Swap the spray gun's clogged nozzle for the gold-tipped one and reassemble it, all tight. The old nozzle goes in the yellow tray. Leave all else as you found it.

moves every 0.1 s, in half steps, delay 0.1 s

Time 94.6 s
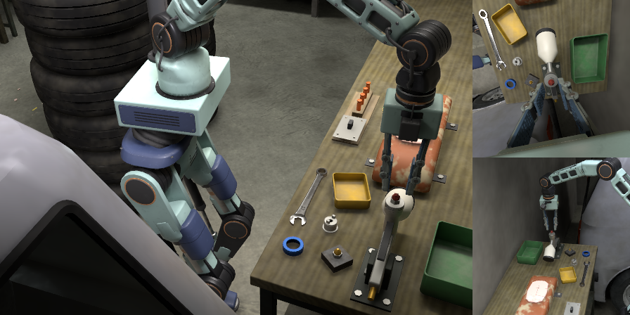C538 R574673450500600500588500452031e511574505

R499500501500610500500
R500502500500606500500
R500500500500592500500
R501500501500570500500
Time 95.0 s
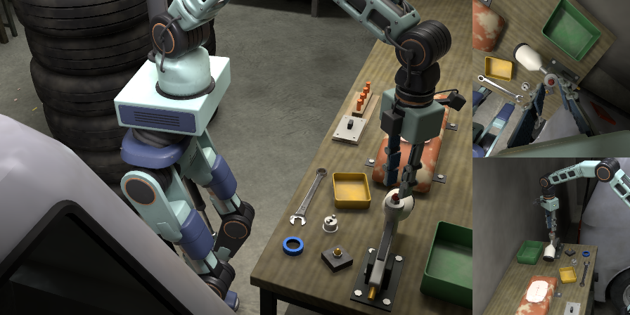C538 R574673450500600500529500404031e514575509

R500500500500542500500
hold
hold
hold
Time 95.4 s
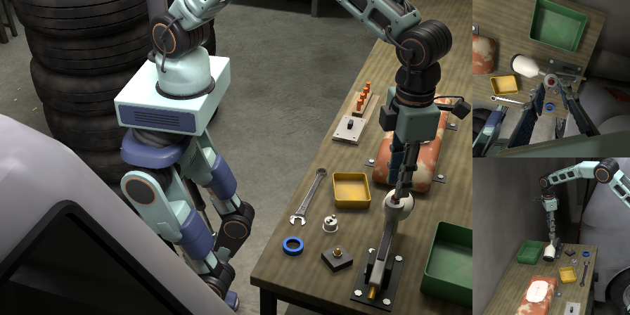C538 R574673450500600500511500401031e515575510

R500510500500498500500
R500518500500496500500
R500526500
R501528499
R500526500
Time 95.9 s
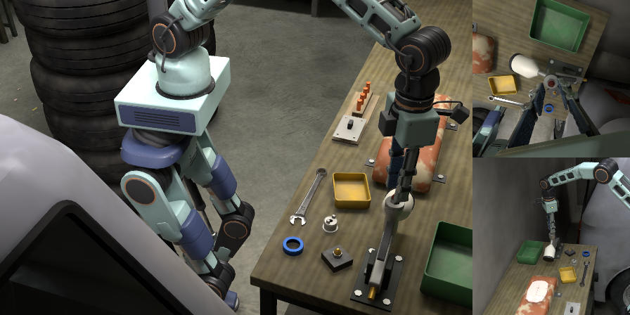C538 R574677450500600500513500401031e516576509

R500518500
R500508500
R500502500
R500500500500500500469
